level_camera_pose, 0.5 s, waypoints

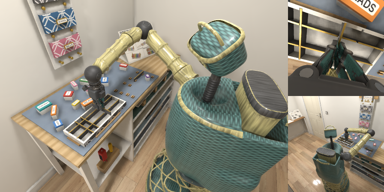R -247 685 684, 0 100 0, 50 0 86, 3. Base. Camera 768, 2 66 75, 100 -3 0
R438671421500600500550500586003 B500500500

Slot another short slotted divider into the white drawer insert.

R438674421500600500550500587000
